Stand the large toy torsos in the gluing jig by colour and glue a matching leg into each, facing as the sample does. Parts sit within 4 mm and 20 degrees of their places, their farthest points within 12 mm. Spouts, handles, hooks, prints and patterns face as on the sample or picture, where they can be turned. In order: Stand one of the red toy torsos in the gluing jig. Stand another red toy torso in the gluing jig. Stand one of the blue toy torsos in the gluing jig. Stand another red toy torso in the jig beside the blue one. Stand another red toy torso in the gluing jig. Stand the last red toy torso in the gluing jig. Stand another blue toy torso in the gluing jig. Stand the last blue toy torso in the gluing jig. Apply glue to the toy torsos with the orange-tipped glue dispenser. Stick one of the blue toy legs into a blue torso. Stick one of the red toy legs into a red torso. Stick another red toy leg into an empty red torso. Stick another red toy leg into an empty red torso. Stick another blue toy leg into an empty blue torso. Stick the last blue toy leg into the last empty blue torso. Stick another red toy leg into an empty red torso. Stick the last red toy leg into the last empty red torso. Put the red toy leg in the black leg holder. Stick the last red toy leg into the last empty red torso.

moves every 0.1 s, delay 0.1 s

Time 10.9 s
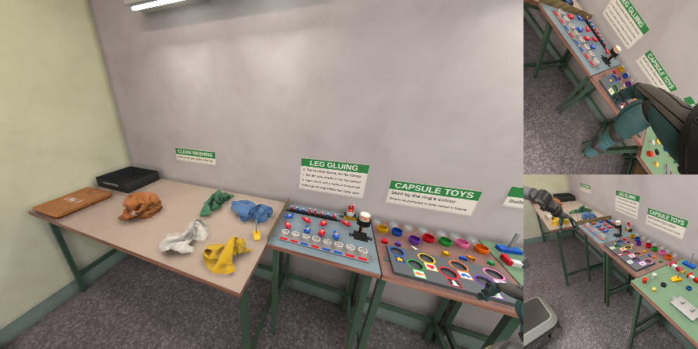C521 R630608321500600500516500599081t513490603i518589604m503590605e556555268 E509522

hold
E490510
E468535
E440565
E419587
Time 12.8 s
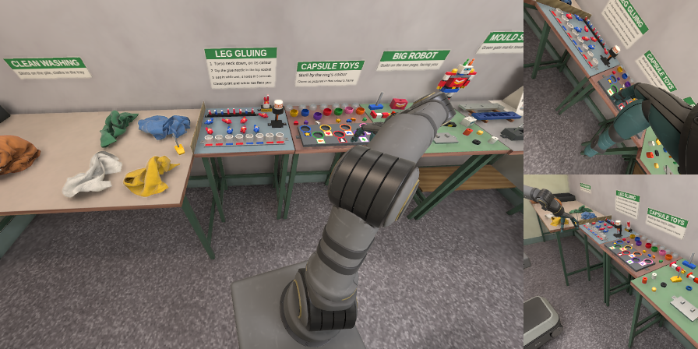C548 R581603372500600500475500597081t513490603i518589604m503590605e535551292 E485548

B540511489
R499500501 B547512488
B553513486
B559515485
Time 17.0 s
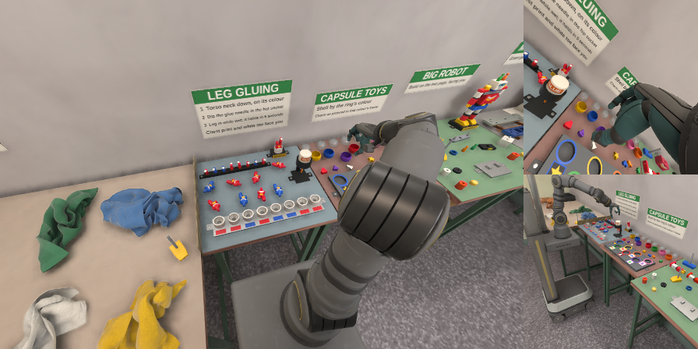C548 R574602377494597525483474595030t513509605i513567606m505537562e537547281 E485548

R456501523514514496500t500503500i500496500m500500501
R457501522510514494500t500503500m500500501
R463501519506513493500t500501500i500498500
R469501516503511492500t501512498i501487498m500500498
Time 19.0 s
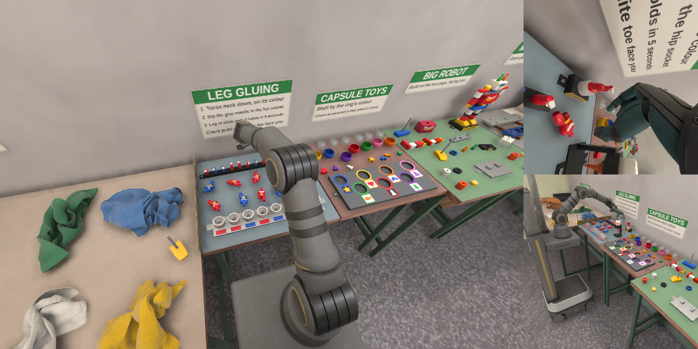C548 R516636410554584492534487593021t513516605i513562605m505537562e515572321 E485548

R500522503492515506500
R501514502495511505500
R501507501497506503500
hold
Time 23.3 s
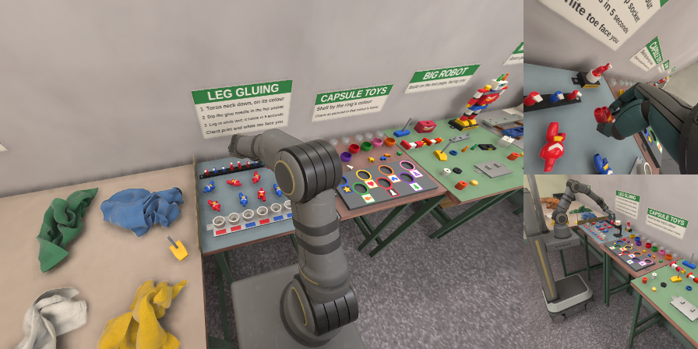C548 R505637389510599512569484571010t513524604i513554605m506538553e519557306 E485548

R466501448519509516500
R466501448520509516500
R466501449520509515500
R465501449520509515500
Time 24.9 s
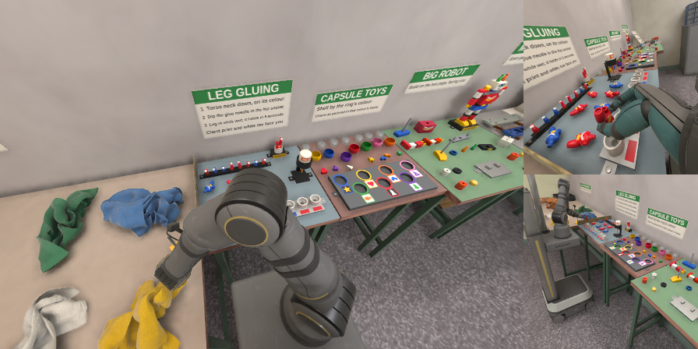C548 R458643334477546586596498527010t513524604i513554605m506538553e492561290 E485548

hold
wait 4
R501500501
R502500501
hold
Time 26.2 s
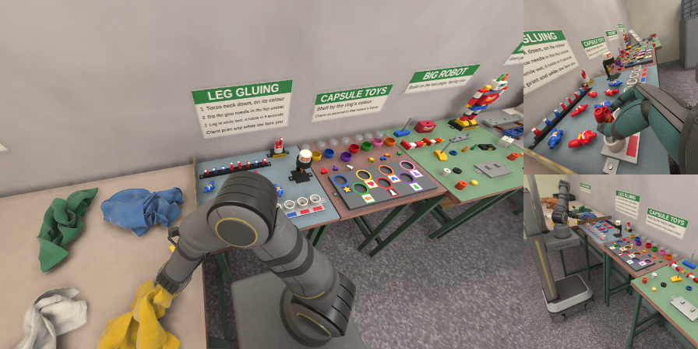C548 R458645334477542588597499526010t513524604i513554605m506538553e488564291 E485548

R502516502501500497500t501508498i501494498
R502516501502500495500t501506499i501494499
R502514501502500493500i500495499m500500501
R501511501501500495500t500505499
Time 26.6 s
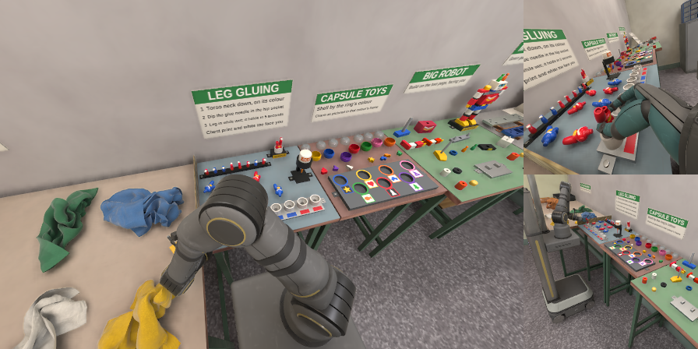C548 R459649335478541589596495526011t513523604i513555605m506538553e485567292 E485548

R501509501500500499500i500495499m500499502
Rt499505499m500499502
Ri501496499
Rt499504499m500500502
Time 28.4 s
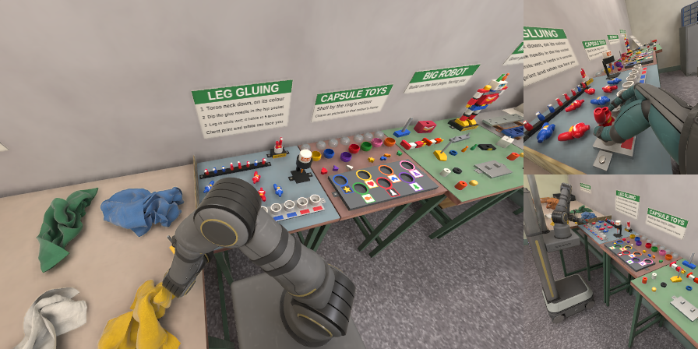C548 R459652335479541589596493526021t514516604i513562605m506537560e483570293 E485548

R503496492t499500500
R504489488
R504481488
R503473491497499499500
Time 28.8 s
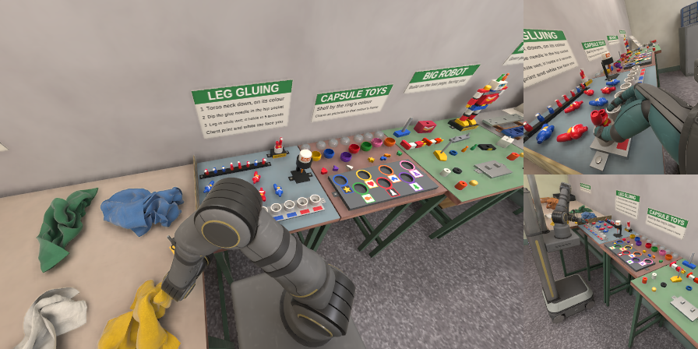C548 R460650332479541589596493526021t513516605i513562605m506537562e483569292 E485548

R502468496494498496500
R501470502489496492500
R501477507485494489500
R501485512482493486500
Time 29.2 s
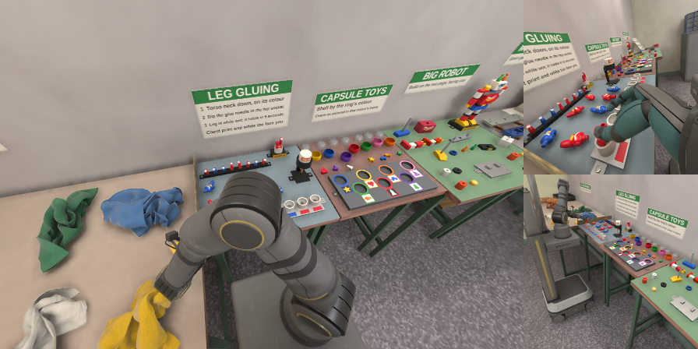C548 R460641331479549585595490529021t513516605i513562605m506537562e491562289 E485548

R501491518481492485500
R501495524480492485500
R501496530480492485500
R501497536480492485500
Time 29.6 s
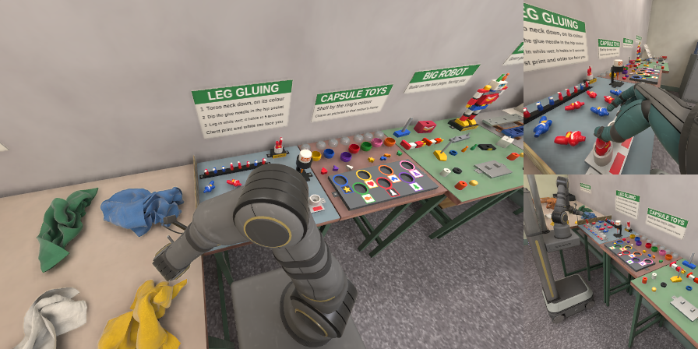C548 R460639336482569570590482540021t513516605i513562605m506537562e499557288 E485548

R501497542480491485500
R501497547480491485500
R501498550480491485500
R501498552480492485500
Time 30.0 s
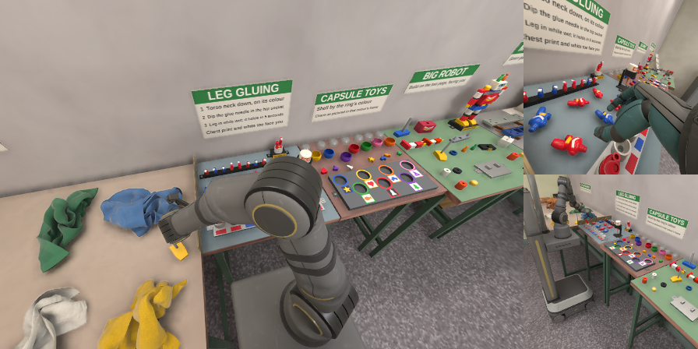C548 R466636348489585551582478553021t513516605i513563605m506537562e509553290 E485548

R502498553480492485500
R501498553480491485500
R502499552480491485500
R501499549480491485500
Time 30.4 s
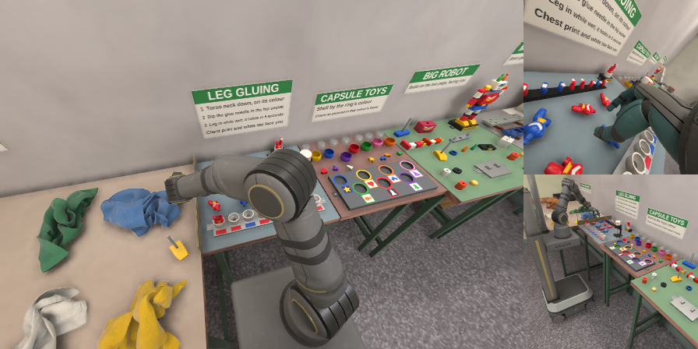C548 R466635364501595530573478565021t513516605i513563605m506537562e508556298 E485548

R501500545480492485500
R500500540480492485500
R500500534480492486500
R500501528480491486500
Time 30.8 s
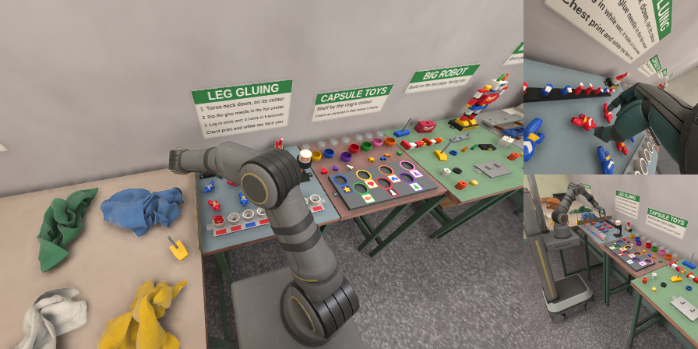C548 R467636377516598509563482575021t513516605i513563605m506537562e505564308 E485548

R500503522480491485500
R499510516480491485500
R499521511480492485500
R499527506482493486500
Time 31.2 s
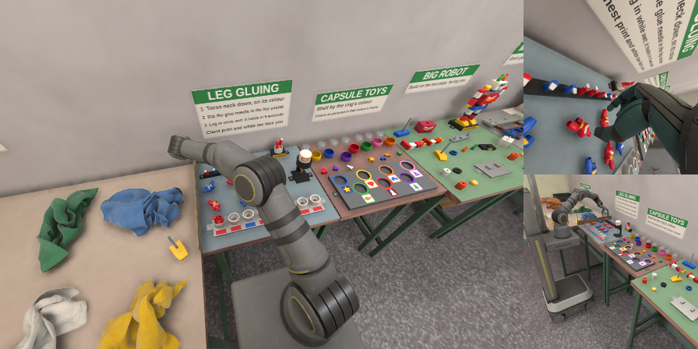C548 R467637384533594490553491584021t513516605i513563605m506537562e500575316 E485548

R500526503484494488500
R500519501489495491500
R501511501
hold
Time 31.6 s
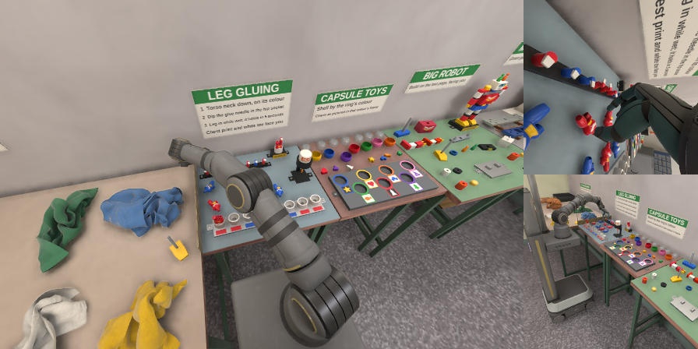C548 R461648385545586477548499588021t513516605i513563605m506537562e488592320 E485548

hold
hold
hold
R505510498499500501500
R509519496
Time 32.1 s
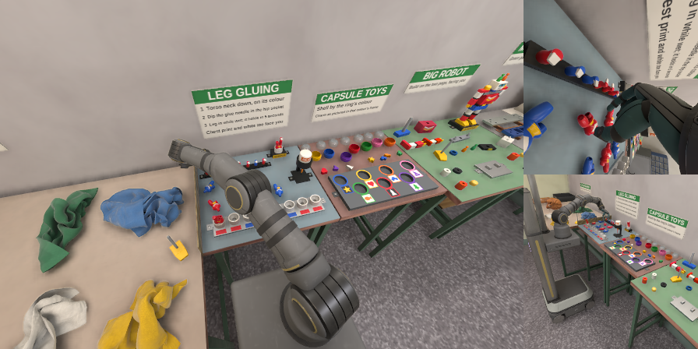C548 R467646384547585477546499589021t513516605i513563605m506537562e493590320 E485548

R511525494
R511525494
R509520496
R507515497
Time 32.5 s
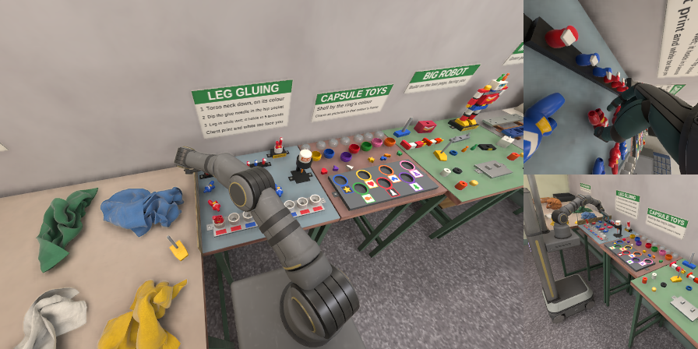C548 R470653383546585476546500589021t513516605i513563605m506537562e495589321 E485548

hold
hold
hold
R501500500
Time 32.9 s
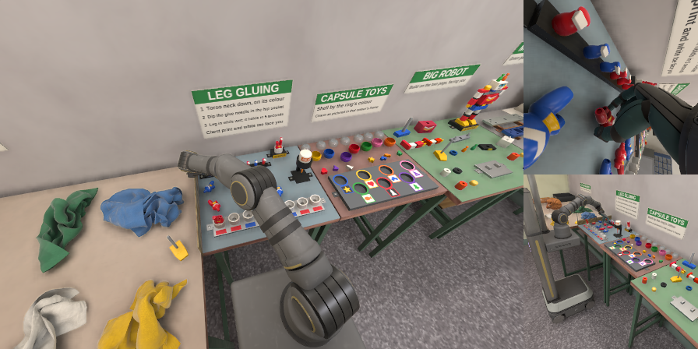C548 R471656382546585476546500589021t513516605i513563605m506537562e496588322 E485548

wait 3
Rt500503500i500498500
Rt500505500i500496500
Rt500505500i500496500
Rt500505500i500496500
Rt500504500i500496500
Rt500504500i500496500
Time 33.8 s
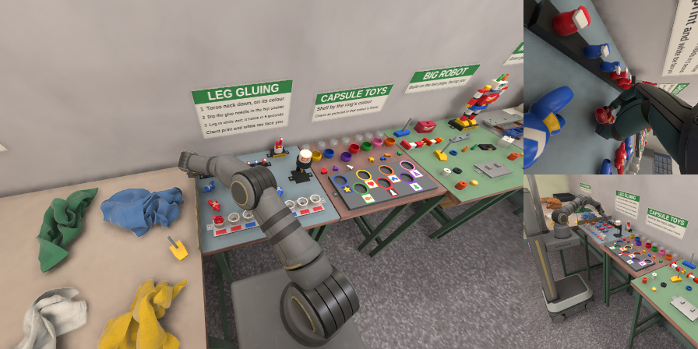C548 R471656382546585476546500589014t513521605i513559605m506537562e496588322 E485548

Rt500504500i500495500
Rt500503499i500496499
Rt501509497i501491497m500500498
Rt501515495i502485495m500500497
R501498500t501516495
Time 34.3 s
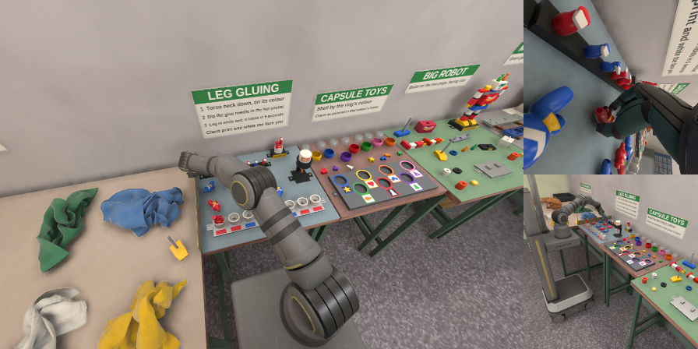C548 R471656382546585476546500589011t513523604i513555605m506537562e496588322 E485548

R501493500t501513496i502488496m500500497
R501485500t500508498i501493498m500500497
R501472500503502503500t500506499i501494499e504482493
R501462499507504506500m500500497e508472489
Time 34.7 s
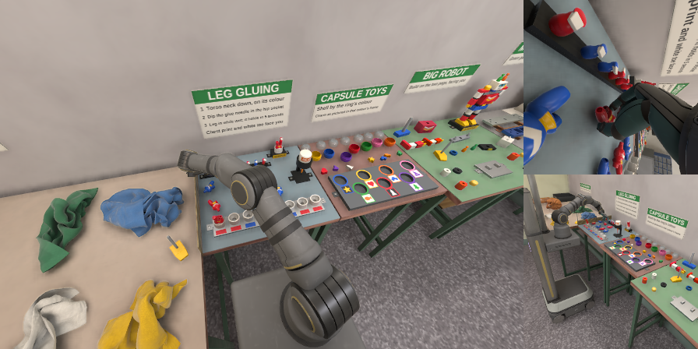C548 R471655382546585476546500589009t513524604i513555605m506537558e497587321 E485548

R502457498512506510500
R503459497515507512500m500500498
R503468496517508514500
R503478494518508514500
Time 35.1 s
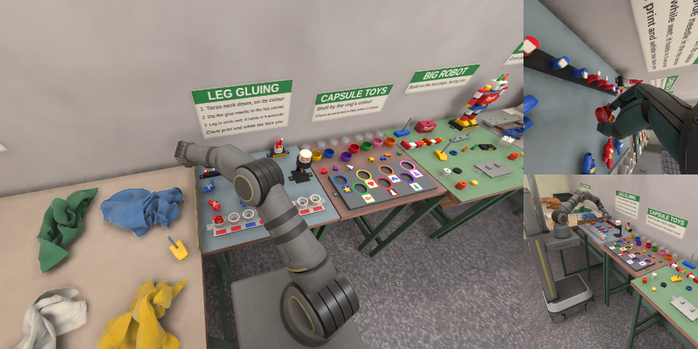C548 R466646383537591483552495585010t512524604i513556605m506537555e494580318 E485548

R503488492518508514500m500501499
R502494490518508514500
R502498489518508515500
R502499487518508515500
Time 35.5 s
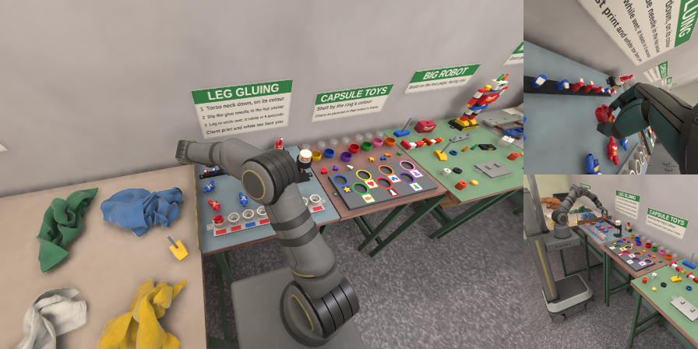C548 R471637380521598500560487579010t512524604i513556605m506537554e505567312 E485548

R502500485517509515500
R501500483517509515500
R501500481518509515500
R501500480518508514500
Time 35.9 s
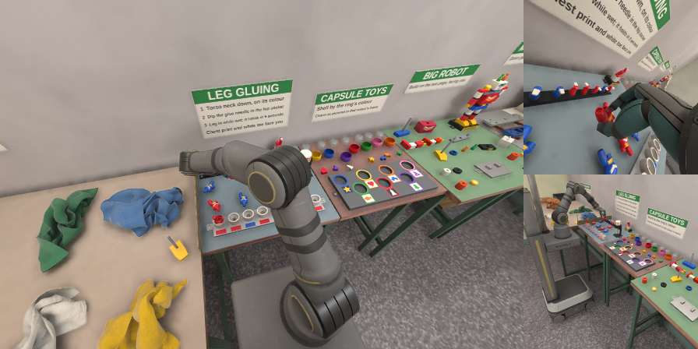C548 R471637376505598518569483570010t512524604i513556605m506538554e508561306 E485548

R501500479518508514500
R500500478518508514500
R501500479518509515500
R500501480518509515500
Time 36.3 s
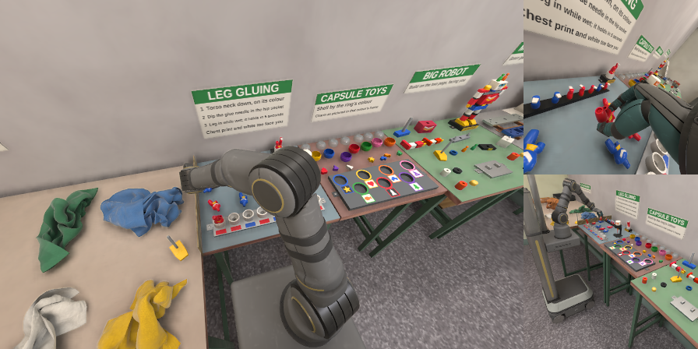C548 R471637370493592538578482560010t512524604i513556605m506538554e510556299 E485548

R501501482518509515500
R500501484518508515500
R500502485518508515500
R500502487518508515500
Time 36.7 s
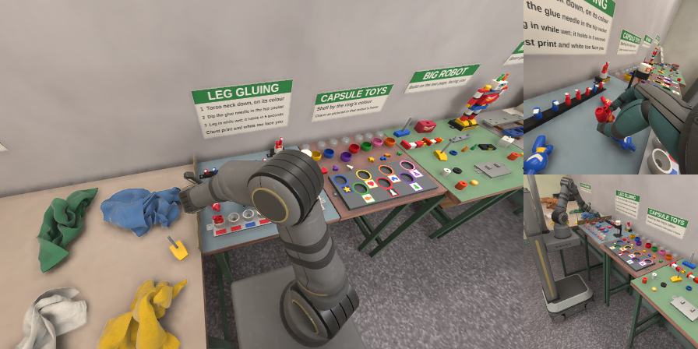C548 R470637365483581557586485548010t512524604i513556605m506538554e510554295 E485548

R501502489518508514500
R501502490518509514500
R501504493518509515500
R500507494518508515500
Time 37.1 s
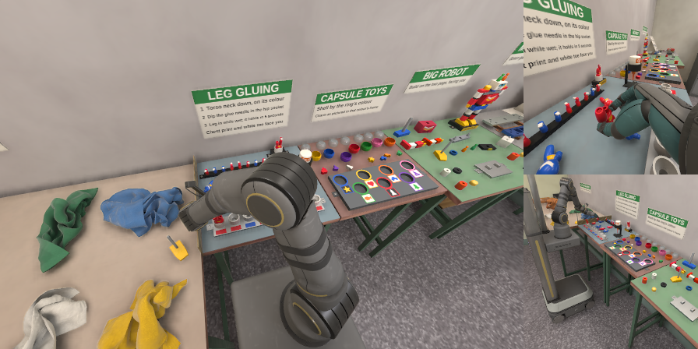C548 R470637361477564573592490538010t512524604i513556605m506538554e507555294 E485548

R500510497516507513500
R500511498513506510500
R500509499508504506500
hold
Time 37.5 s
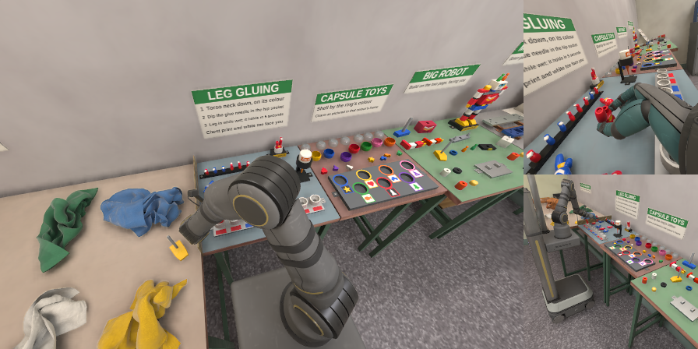C548 R470639360475546585596498529010t512524604i513556605m506538554e502559296 E485548

hold
hold
hold
B499500500
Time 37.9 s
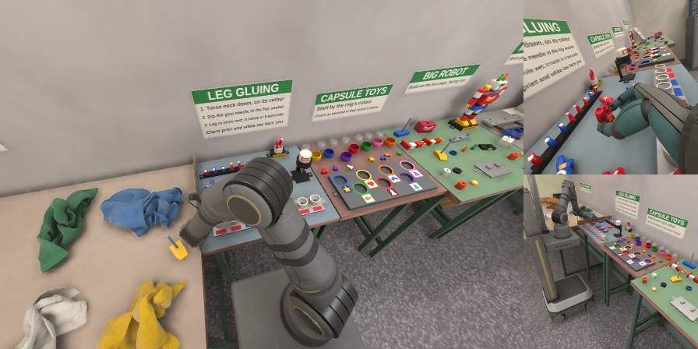C548 R470641360476542587596500527010t512524604i513556605m506538554e500560297 E485548

B490500500
B475500500
R502498498 B461500500
B454499501
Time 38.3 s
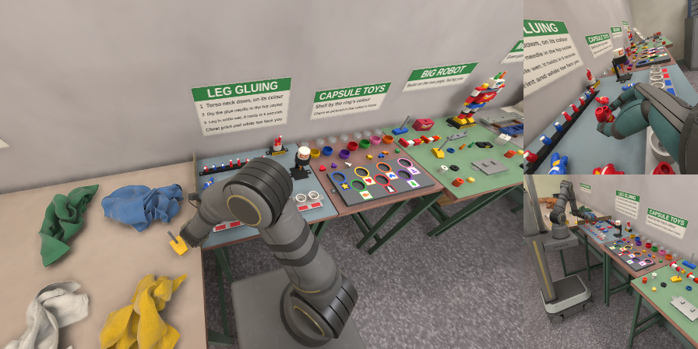C548 R472638351477543587597500526010t512524604i513556605m506538554e501558290 E485548

B455499501
B465500500
Rt502506498 B482500500
hold
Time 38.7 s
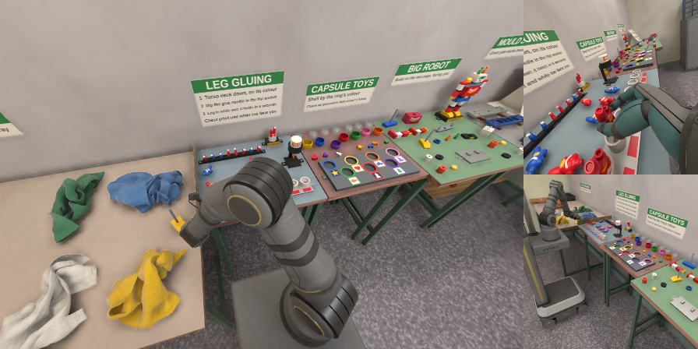C548 R469639359476542587596500526010t512524604i513556605m506538554e498559298 E485548

hold
hold
hold
hold
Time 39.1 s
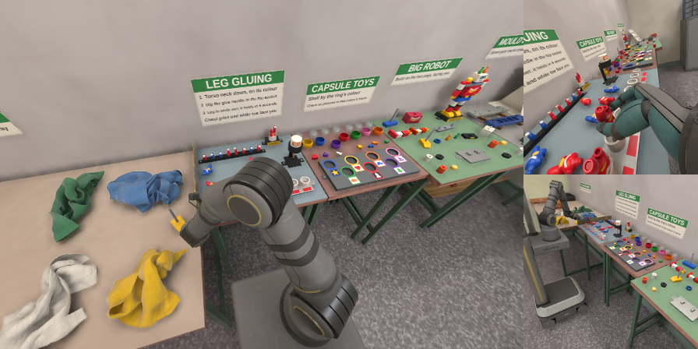C548 R469641357476543587597500526010t514524604i513555605m506538554e499560295 E485548

hold
R501504502502500499500t500505499i501494498
R501508502503500497500t499504500i500495499m500500501
R501514503504500496500t499503500i500497499
R501516502503500495500m500499502
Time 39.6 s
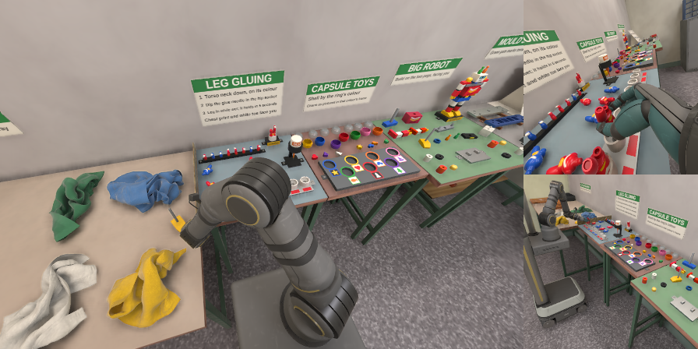C548 R469640360477542588596498526011t513523604i513555605m506538554e498560298 E485548

R501516501502500494500m500499502
R501514500502500493500
R501512500
R502509501500500499500
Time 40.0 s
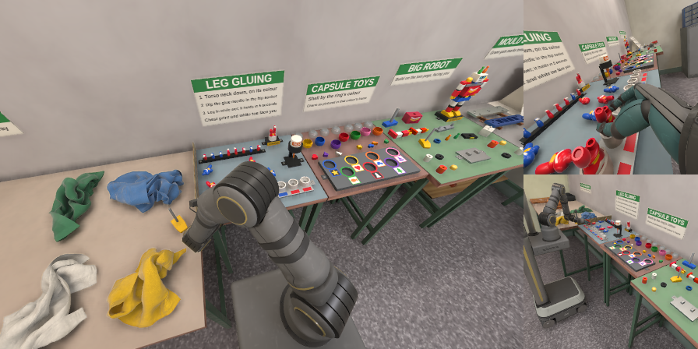C548 R469645360479540589596491526011t513523605i513556605m506537556e493565300 E485548

hold
R502503501
hold
hold
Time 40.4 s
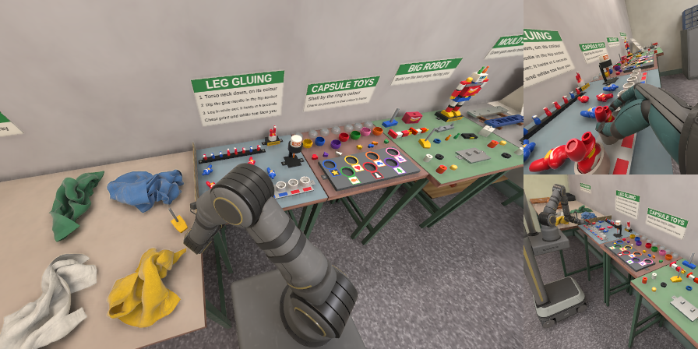C548 R469648360480540589596490526011t514523605i513555605m506537556e492566301 E485548

hold
Rt499502500i500498500
Rt499500500i500500501
Rt500499500i500501500
Rt500498500i500502500
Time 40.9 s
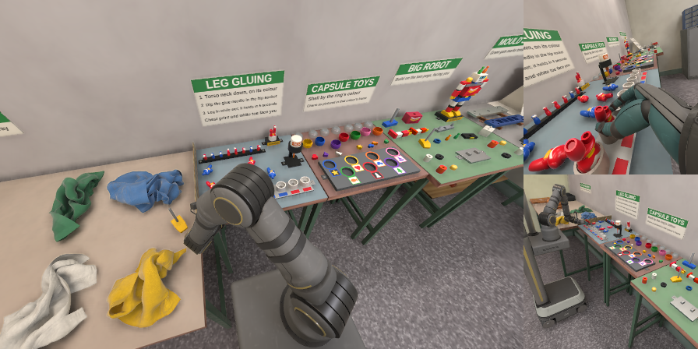C548 R469648360480540589596490526012t514522605i513556605m506537556e492566301 E485548

Rt499497500i500503500
Rt499497500i500503500
Rt498494500i500504500m500500502
Rt498494500m500500504
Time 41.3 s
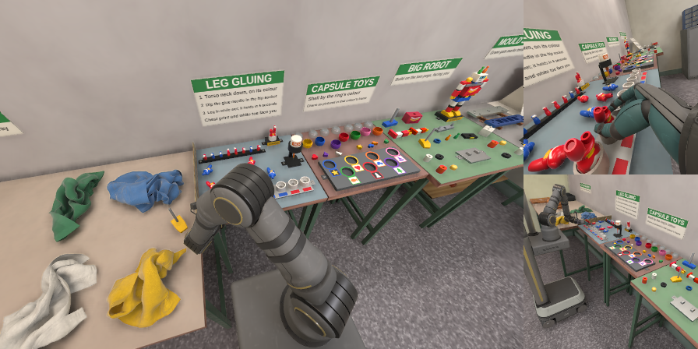C548 R469648360480540589596490526016t515520605i513559605m506537556e492566301 E485548

Rt498495499i500503500m500500505
Rt499499500
Rt500501500
Rm499500501
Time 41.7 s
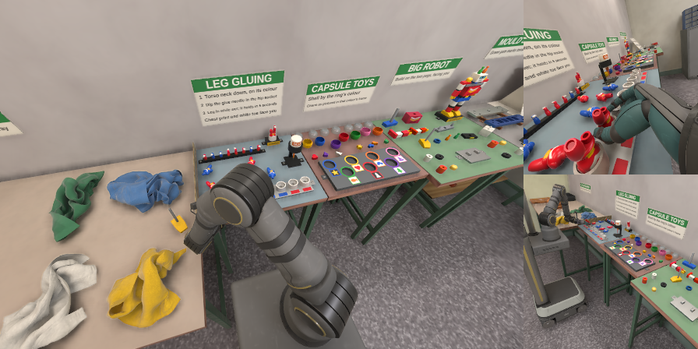C548 R469648360480540589596490526022t513515605i513562605m506537561e492566301 E485548

R501498498
R502496492m500500501
R503489488m500500501
R504481488
R503473491498500500500
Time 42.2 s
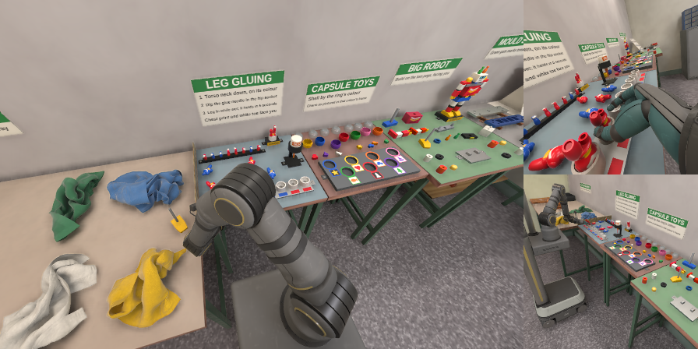C548 R470647356480540589596490526022t513516605i513563605m505536562e492566298 E485548

R502468496493501499500
R504469502487502498500
R509476509481503498500
R515485516477503497500
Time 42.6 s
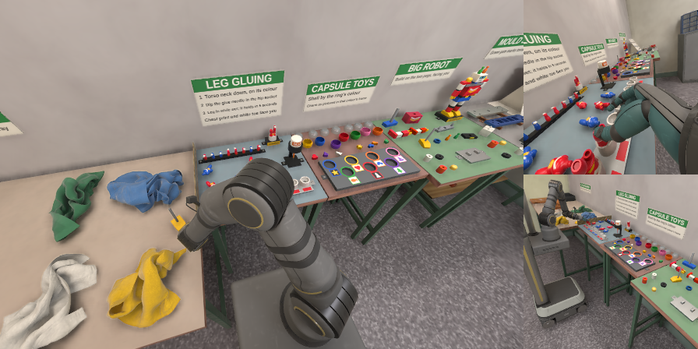C548 R471637356481548586596491526022t513516605i513563605m505536562e499558295 E485548

R522491525476503497500
R528494531475503497500
R532496536475503497500
R534497538475503497500
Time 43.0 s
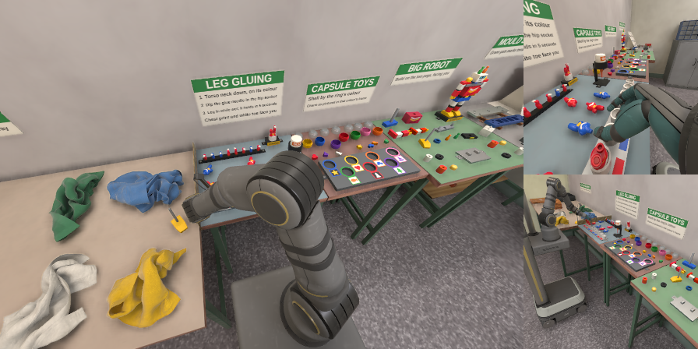C548 R478635363487570570597495524022t513516605i513563605m505536562e508553294 E485548

R536498539475503497500
R536497540475503497500
R537498540475503497500
R536498540475502497500
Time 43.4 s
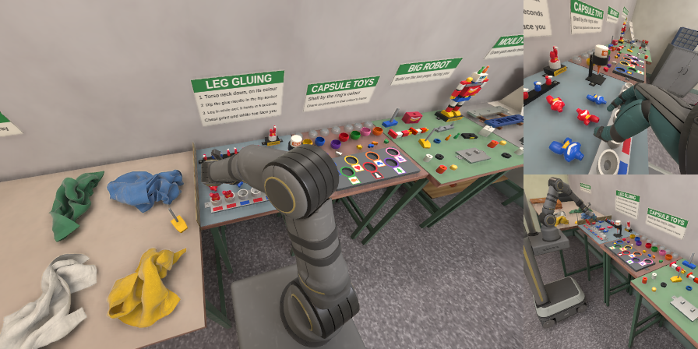C548 R489635375492587548598497521022t513516605i513563605m505536562e513553297 E485548

R536498540475502497500
R535498540475502496500
R535499539475503496500
R532500535475503496500
